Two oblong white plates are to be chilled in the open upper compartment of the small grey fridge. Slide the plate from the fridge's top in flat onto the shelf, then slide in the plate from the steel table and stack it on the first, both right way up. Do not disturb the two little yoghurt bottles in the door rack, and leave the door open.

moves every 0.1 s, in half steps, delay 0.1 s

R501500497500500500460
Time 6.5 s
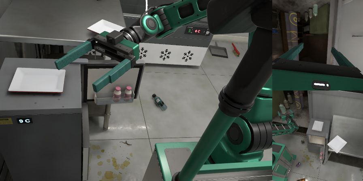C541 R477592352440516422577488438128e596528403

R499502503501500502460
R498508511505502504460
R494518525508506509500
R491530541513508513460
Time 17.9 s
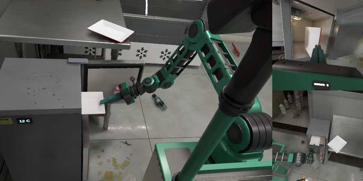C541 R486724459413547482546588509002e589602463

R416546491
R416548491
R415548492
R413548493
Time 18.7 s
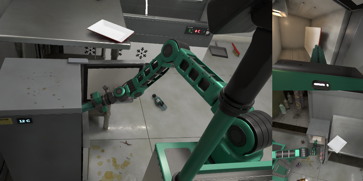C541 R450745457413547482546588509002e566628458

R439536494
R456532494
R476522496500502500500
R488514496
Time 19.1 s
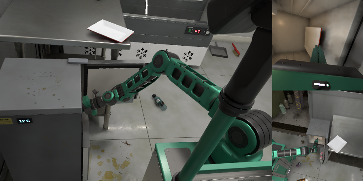C541 R437754456413547483546588509002e558640453

R494504499502500499500
hold
hold
hold
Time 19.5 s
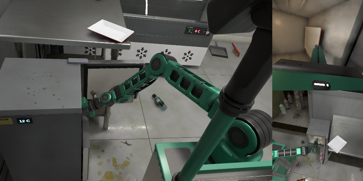C541 R435756456414548483547588510002e557642452

R501498497500500500512
hold
hold
hold
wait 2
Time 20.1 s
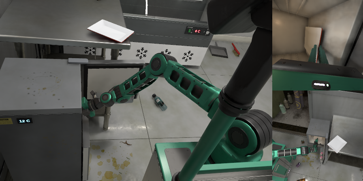C541 R435756455414548483547588510014e557642452

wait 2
R510492501
R521486503
R538476507e519492512
R549466510500502500500
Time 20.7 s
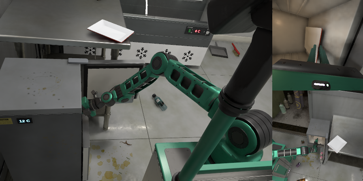C541 R437755456414548483547588510014e558640453

R557448519500504500500
R555438527500508500500
R560424538500510500500
R561416540500512500500
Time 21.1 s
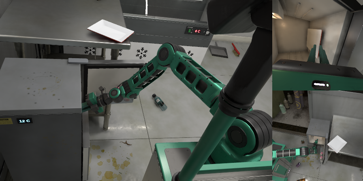C541 R448746460413548486548588508014e564628457

R562414541500512500500
R562414541500512500500
R564414545500512500500
R562414541500512500500
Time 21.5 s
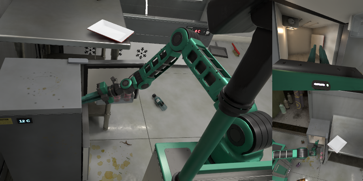C541 R461729469413548494548588504014e575609460

R562416541497512499500
R564410542498514501500e549434495
R564412542500514500500
R563414540500512500500
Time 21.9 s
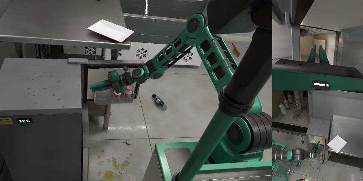C541 R474711478413548502548587498014e587591459

R563416543500512500500
R563414543500514500500
R563412540500514500500
R563414540500512500500
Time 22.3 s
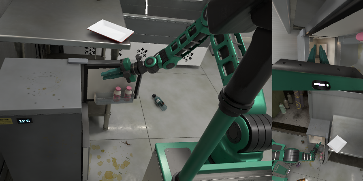C541 R487694487413549511548587494014e597574453

R563414543501512502500
R561416544501514502500
R562416546500514500500
R563414548500514500500
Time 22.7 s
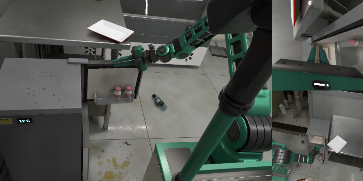C541 R502674497415548520547588489014e609557443

R561416551500514500500
R561418556501514502500
R557424564501514502500
R557434571501516502500
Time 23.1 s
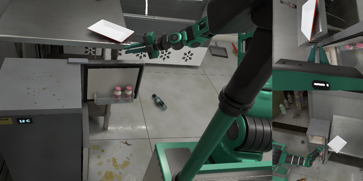C541 R513659507417548528546588485014e614549435

R547446570501514502500
R537464562500512500500
R518484550500508500500
R502496537500506500500
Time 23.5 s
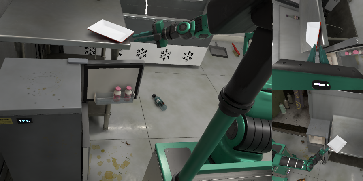C541 R523649521420548535544588480014e618545432

R489508524
R485508510
R490506504
hold
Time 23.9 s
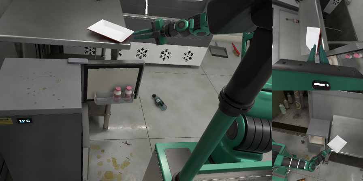C541 R522650527421548537543588479014e617548435

hold
hold
R493502500
R486506504
R477514508
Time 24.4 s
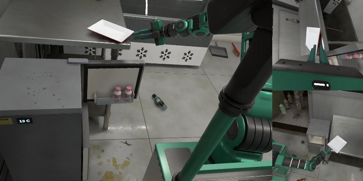C541 R521650528421548538543588479014e617548435

R470516512
R467518516
R469514515
R474508512
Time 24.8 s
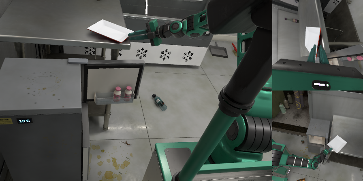C541 R515654531421548537543588479014e614552439

R481502507
R484500505
R486500504
hold
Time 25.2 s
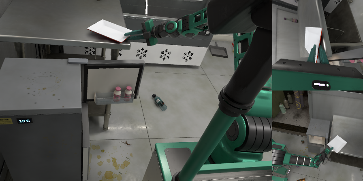C541 R511656533421548537543588479014e611555441

hold
R501496497
hold
R501496497501500502486
hold
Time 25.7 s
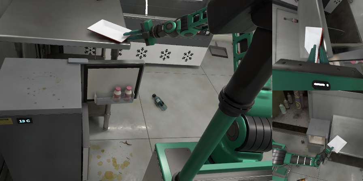C541 R510656533421548537543588479014e611555442

hold
hold
hold
hold
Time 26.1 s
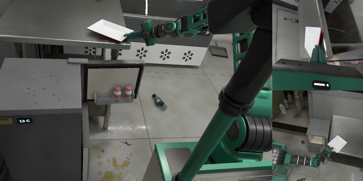C541 R510656533420548537543588479002e611555442

hold
hold
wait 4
R502488496
R504478495
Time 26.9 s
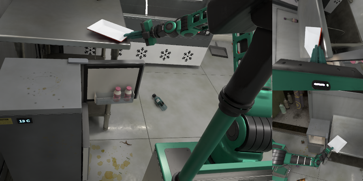C541 R510656533421548537543588479002e611555441

R509466492
R512460493
R512462493502500503500
R507472493
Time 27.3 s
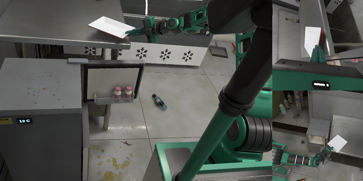C541 R512650532421548538543588479002e612552439

R505484497
hold
hold
hold
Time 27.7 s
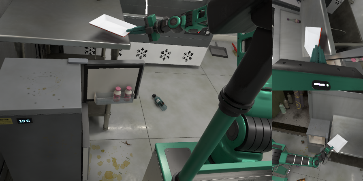C541 R512648532420547538542588480002e613550437

R501496490501498502500
R504496481501496502500
R511494465501490502500
R516496450501484502500
R521496432500480500500
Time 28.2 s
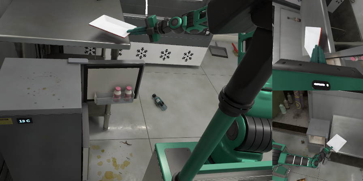C541 R514647527418547534543589482002e616549436

R524498421500476500500
R522498415501474502500
R522506415501474502500
R521508413499474503500
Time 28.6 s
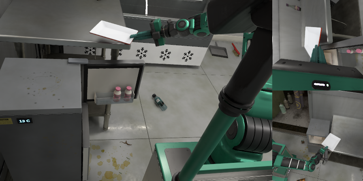C541 R518648514414547522545588489002e619547434

R521516413499474503500
R520528416499474503500
R516542421501474502500
R514558432501476502500e500554552
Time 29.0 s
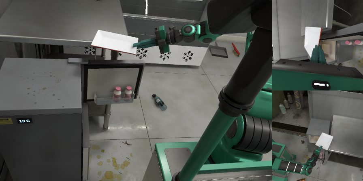C541 R522651497411546506546589497002e623548434

R509572443501480502500
R502584451498484501500
R502590461499486498500
R496596467499488498500
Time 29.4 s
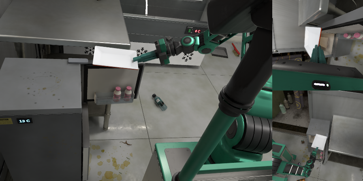C541 R524666485411546493545589504002e623556442

R493596474500490500500
R488600477500492500500
R483594477502494499500
R478578481502496499500
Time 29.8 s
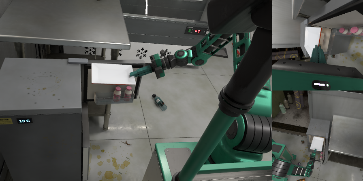C541 R522687479413546486546589507002e621570453

R478562483500496500500
R483540487
R489522493
R495508496
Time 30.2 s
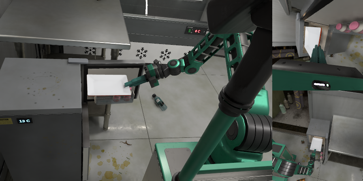C541 R518701476413547483546588509002e617581459

hold
hold
hold
R493502497
R486512492
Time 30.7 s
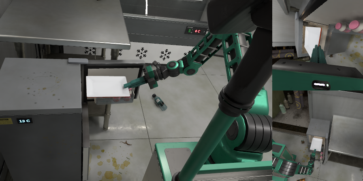C541 R517702476413547484547588509002e616582459

R470526486499498503500
R458536482
R442546475499498503500
R431548473501498502500
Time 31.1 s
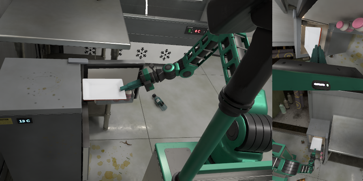C541 R512708474413547483546588509002e612587461

R422550471
R416546472
R416542475
R416538475
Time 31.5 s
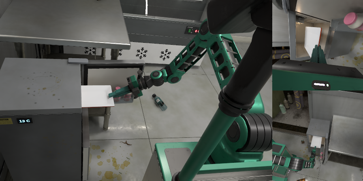C541 R496718469413547482546588510002e601598464

R414538476
R414536481e433570499
R414538481e434572497
R411538478
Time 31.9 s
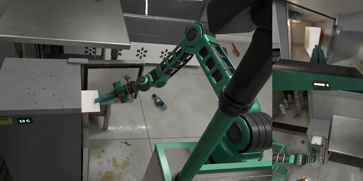C541 R479727464414547482546588510002e588607464

R413536479
R413534479
R412536480500502500500
R414534481
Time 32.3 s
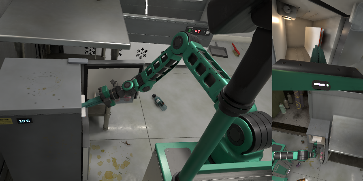C541 R460736460414547482546588510002e575618461

R417532481501502497500
R423528483503500493500
R439526486503500493500
R459526491501500494500
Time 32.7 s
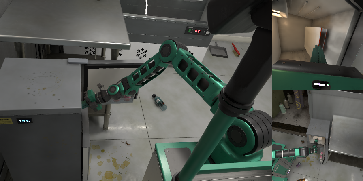C541 R443743457415550482549587510002e563627456

R478524495
R488520496500500500500
R495518496500500500500
R495514496
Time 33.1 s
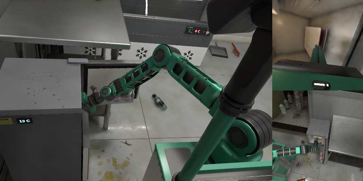C541 R436750455417553483552585510002e557633453

R496506498
hold
hold
R501496497500500500510
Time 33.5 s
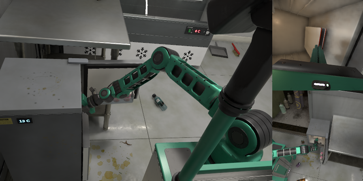C541 R436751455417553483552585510002e557634453

R499496498500500500507
R499496498
hold
hold
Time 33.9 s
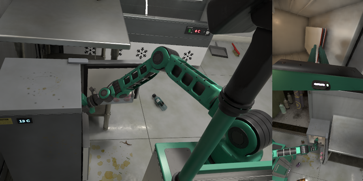C541 R436751455417553483552585510008e557634453

hold
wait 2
R507494500
R513490501
R515488502
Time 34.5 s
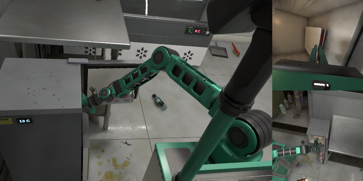C541 R436751456417553483552585510008e557634453

R514490500
R510492501
hold
hold
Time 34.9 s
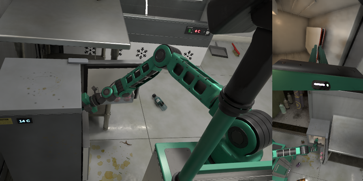C541 R439750456417553483552585510008e559631454

hold
hold
hold
R501498497
hold
hold
R501498497500500500530
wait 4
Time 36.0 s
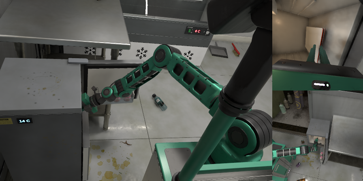C541 R439750456417553483552585510032e559632454

hold
hold
hold
R510498501
R521496503
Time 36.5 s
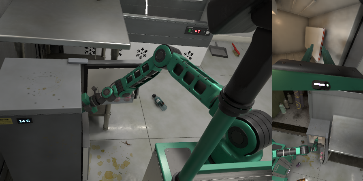C541 R439750456417553483552585510038e559632454

R540488508
R556478510501500502500
R573464515500500504500
R582450514499500506500
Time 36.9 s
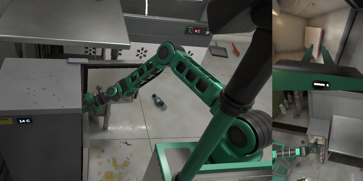C541 R448747458417552483551585511038e566626458

R589444517499500506500
R589444517499500506500
R583448516e558472518
R566456510498500504500
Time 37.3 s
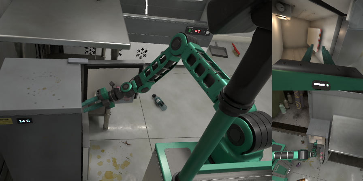C541 R464737461415550484549587510038e577617462

R546468506
R529482505499498503500
hold
R506496501
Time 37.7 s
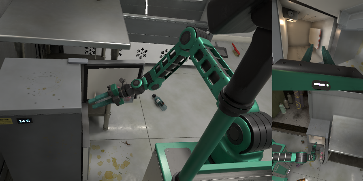C541 R475731463414548483547588509038e585610464

hold
hold
hold
hold
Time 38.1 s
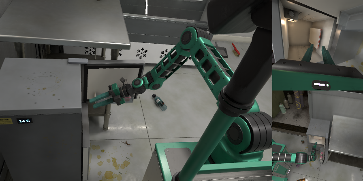C541 R475731463414547483546588509038e586610464

hold
hold
hold
hold
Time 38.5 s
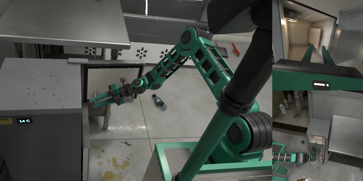C541 R475731463414547482546588509038e586610464

hold
hold
hold
hold
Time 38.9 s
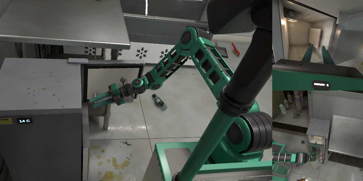C541 R475731463414547482546588509038e586610464

done
